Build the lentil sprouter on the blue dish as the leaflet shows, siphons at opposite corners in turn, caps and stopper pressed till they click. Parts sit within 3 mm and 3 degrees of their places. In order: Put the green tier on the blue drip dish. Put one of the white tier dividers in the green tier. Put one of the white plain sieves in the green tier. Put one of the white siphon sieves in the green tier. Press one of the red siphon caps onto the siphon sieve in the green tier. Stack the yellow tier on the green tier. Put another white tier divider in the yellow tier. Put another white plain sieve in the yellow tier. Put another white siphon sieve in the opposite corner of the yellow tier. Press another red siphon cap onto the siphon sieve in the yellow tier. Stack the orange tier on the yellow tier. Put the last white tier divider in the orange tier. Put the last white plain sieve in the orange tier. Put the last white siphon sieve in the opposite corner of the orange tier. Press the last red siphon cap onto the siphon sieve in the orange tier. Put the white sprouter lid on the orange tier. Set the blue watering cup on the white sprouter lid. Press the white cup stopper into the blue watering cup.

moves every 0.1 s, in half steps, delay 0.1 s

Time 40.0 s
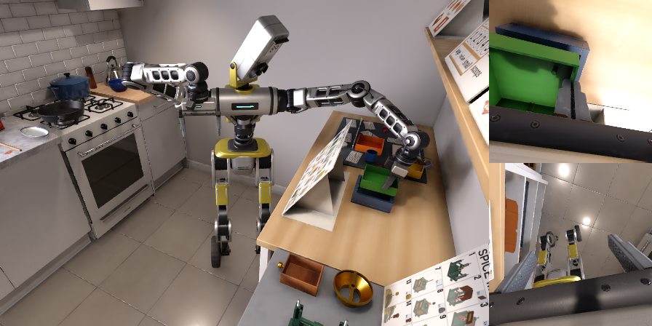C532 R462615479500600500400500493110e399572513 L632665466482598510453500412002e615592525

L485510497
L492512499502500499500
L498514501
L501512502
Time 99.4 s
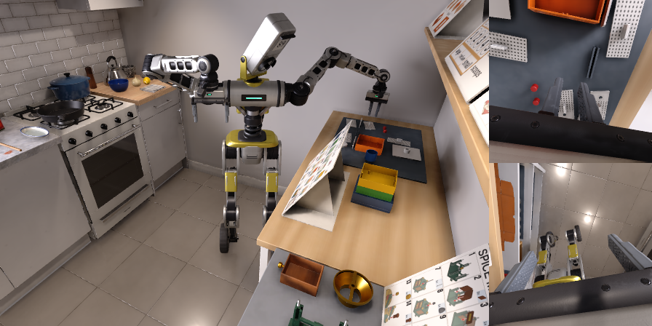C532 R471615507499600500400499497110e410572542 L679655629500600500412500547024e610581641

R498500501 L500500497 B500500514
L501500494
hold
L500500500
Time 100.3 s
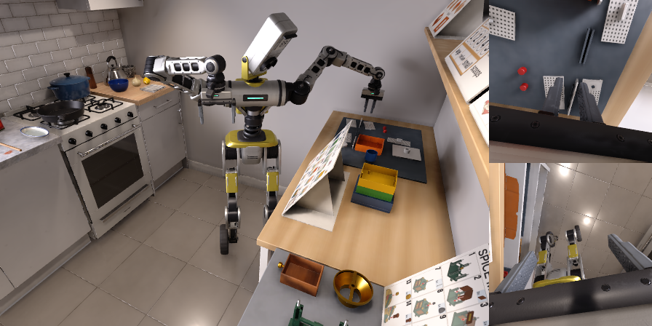C532 R474615506500600500400500493110e411572540 L678656637500600500410500544024e609581644

L506530562
L510550585500498500500
L512564591
L510568582
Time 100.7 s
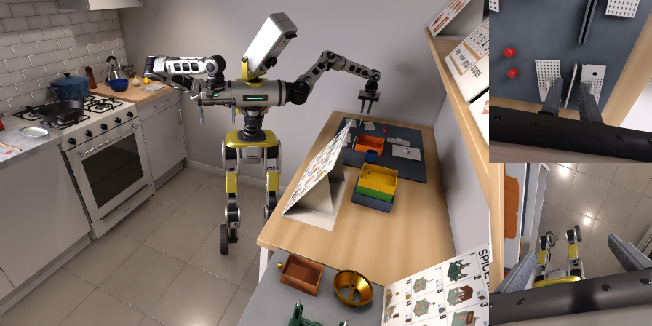C532 R474615506500600500400500493110e411572540 L680667655499600499410500543024e611590647

L507556556
L504538530
L503520513
hold
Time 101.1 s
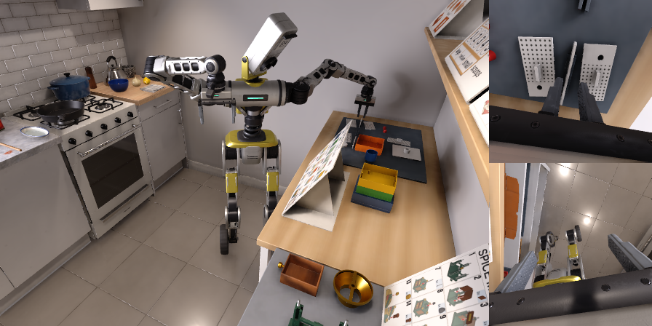C532 R474615506500600500400500493110e411572540 L681675661500600500410500543024e613598648

hold
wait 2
L500506500
L503516500
L506528498
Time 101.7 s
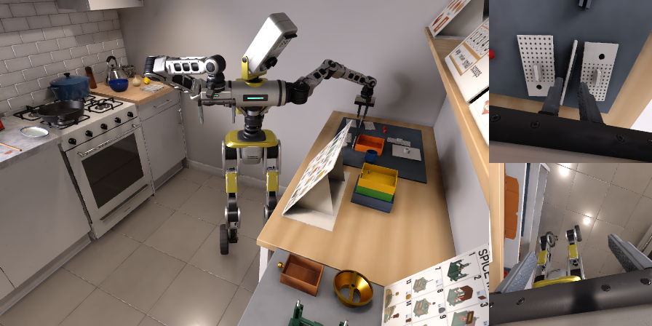C532 R474615506500600500400500493110e411572540 L681676661500600500410500543024e614599648

L507534497
L503528497
L502520499
L500510500
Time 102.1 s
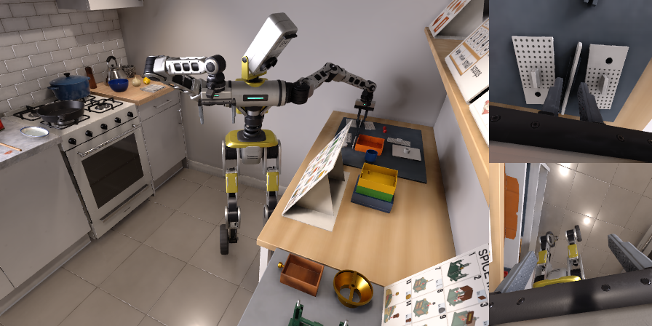C532 R474615506500600500400500493110e411572540 L682682660500600500410500543024e615603647

hold
hold
L500500500500500500476
hold
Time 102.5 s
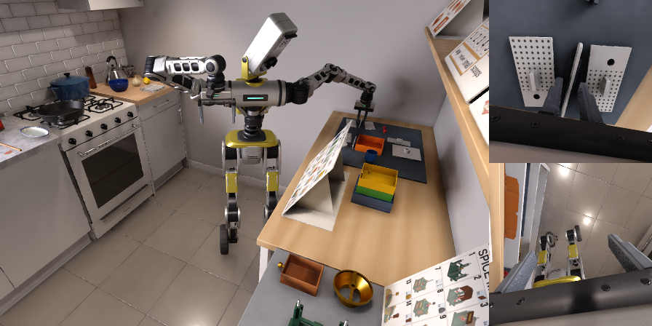C532 R474615506500600500400500493110e411572540 L682683660500600500410500543012e615604647

hold
hold
hold
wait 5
L499484496
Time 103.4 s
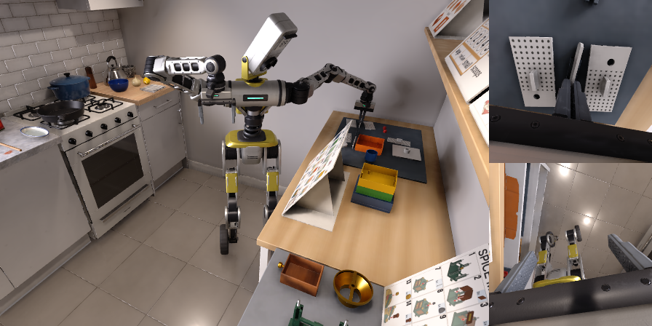C532 R474615506500600500400500493110e411572540 L682683660500600500410500543003e616604647

L498468488
L491452464500502500500
L483442434500506500500
L478442407500514500500
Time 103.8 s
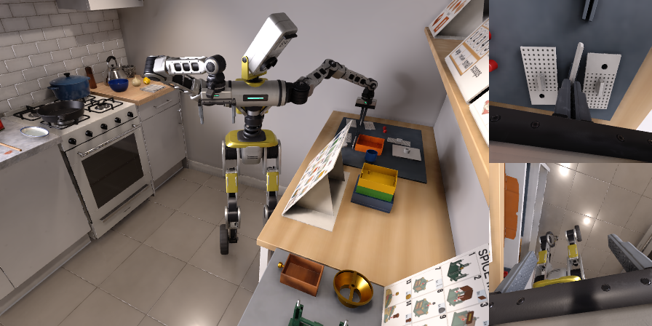C532 R474615506500600500400500493110e411572540 L680673652500600500411500545003e612594647

L477448392500520500500
L476454385498524501500
L477458382498526501500
L478460384498528501500e500470482
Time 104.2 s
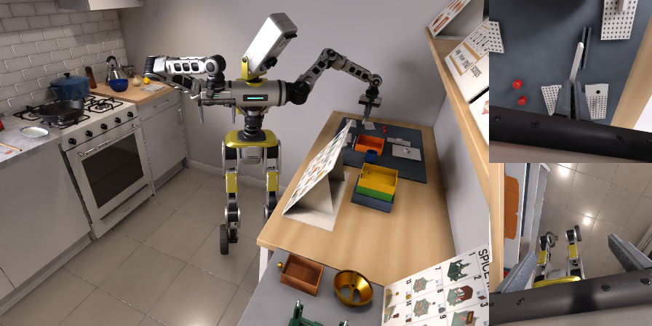C532 R474615506499600500400500493110e412572540 L675661625500600501421500562003e610581643

L478462381498532501500
L480464380498534501500
L478466381500534500500
L477470380500536500500
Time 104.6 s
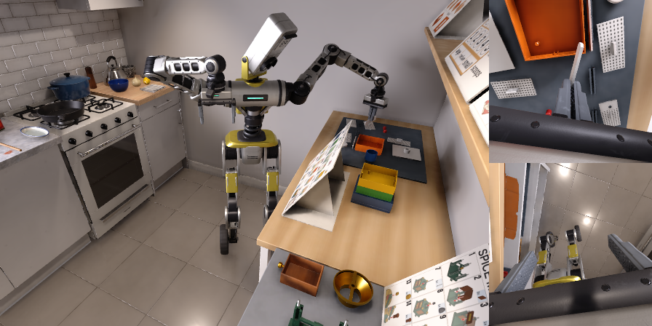C532 R474615506500600500400500493110e411572540 L670653599500600501440499580003e612576637

L474472379498536501500
L473474381498538501500
L473478381497540500500
L470482380498540501500
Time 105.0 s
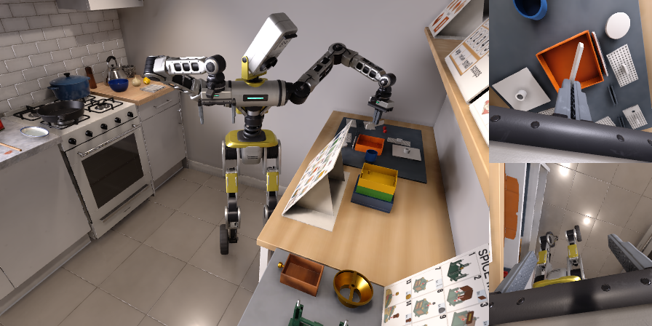C532 R474615506500600500400500493110e411572540 L664648572500600500466500594003e619575628

L467484380500538500500
L464488380500538500500
L461490379498540501500
L460494381498538501500
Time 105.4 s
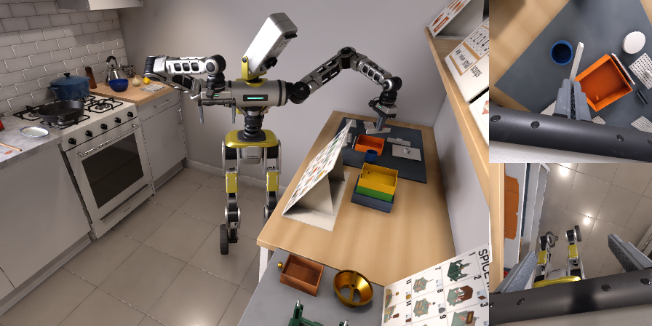C532 R474615506500600500400500493110e411572540 L657646549500600501491499600003e629579614

L459496386499536498500
L466500404499530498500
L471500423498522501500
L476500432498520501500
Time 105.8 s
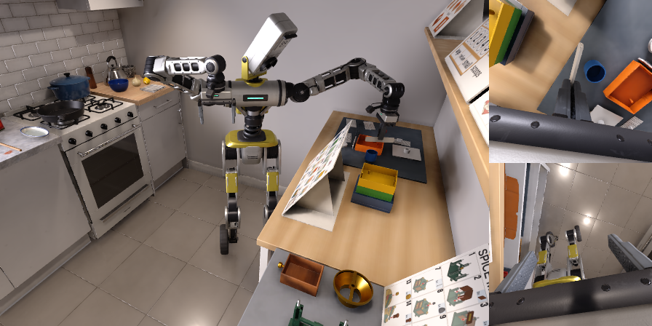C532 R474615506500600500400500493110e411572540 L649645526500600501515499599003e637588598

L478500435497518500500
L477502436497516500500e493480441
L475502435499516498500e478446435
L474502433499516498500e472446430
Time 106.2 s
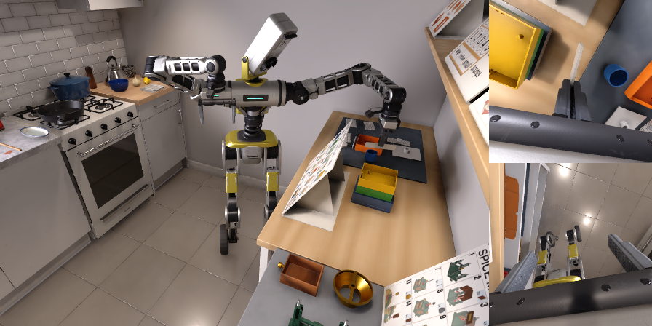C532 R474615506500600500400500493110e412572540 L645646514500600501526499596003e636585585

L473504419498518501500e469462417
L468510400498522501500e461476398
L463518391498522501500
L465524394497518500500
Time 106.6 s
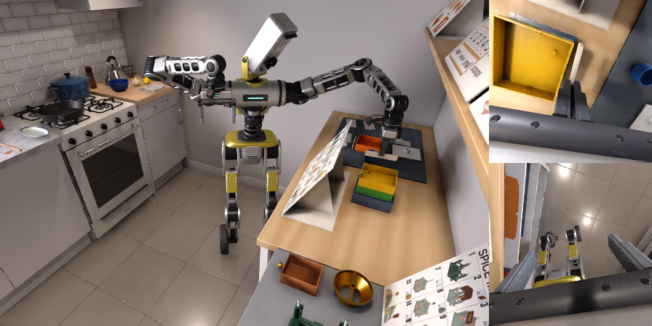C532 R474615506500600500400500493110e412572540 L637649491500600501542499591003e628580564

L474526418497512500500
L484524449497508500500
L491516474
hold
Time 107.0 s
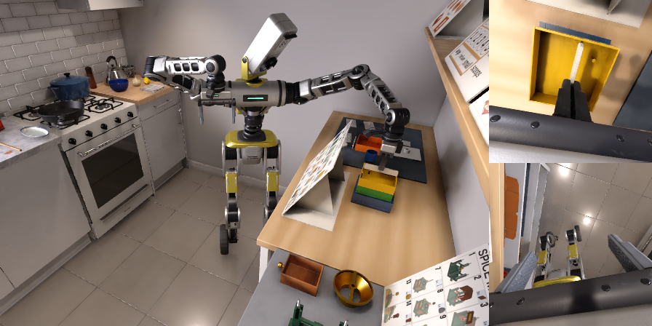C532 R474615506500600500400500493110e412572540 L634654482500600500546500589003e622583551

hold
hold
hold
L501502502
L500504503502500499500
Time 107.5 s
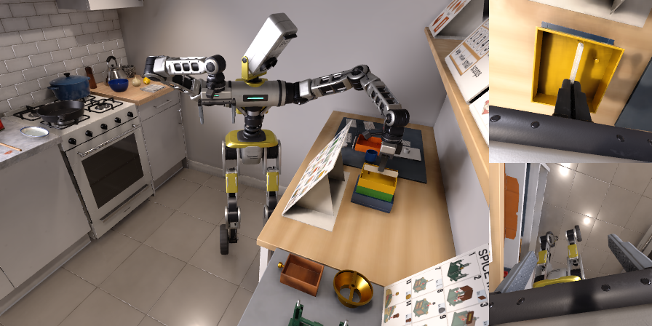C532 R474615506500600500400500493110e412572540 L634654482500600500546500589003e622583551

L500506503
L501508502
L500510500
L500512500
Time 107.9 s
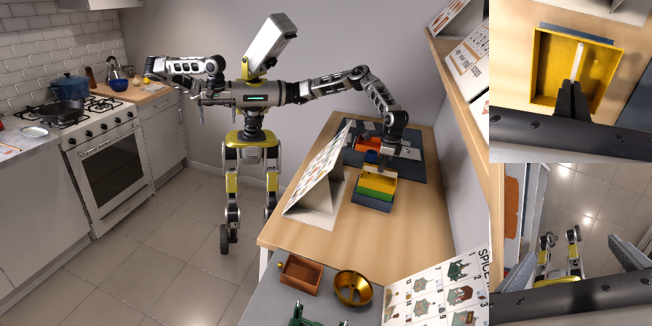C532 R474615506500600500400500493110e412572540 L634656482500600501546499589003e622583551

L500510500
L500510500
L500510500
L501512502
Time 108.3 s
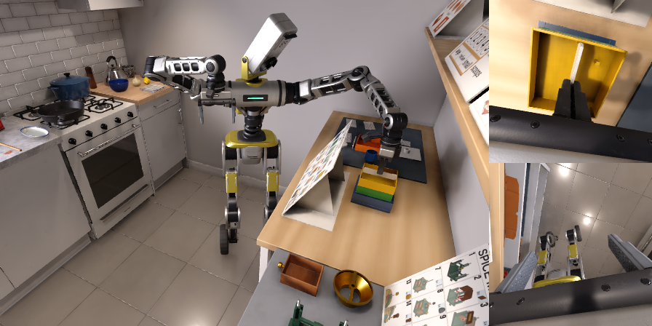C532 R474615506500600500400500493110e412572540 L634658482500600501546499589003e623584550

L500510500
L500510500
L500510500
L500510500
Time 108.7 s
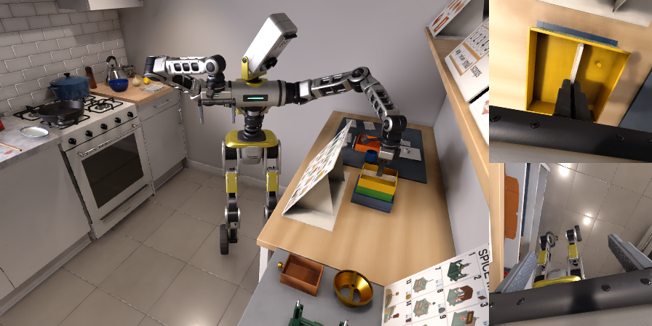C532 R474615506500600500400500493110e412572540 L634660482500600501546499589003e623585550

L500510500
L500510500
L500510500
L500510500
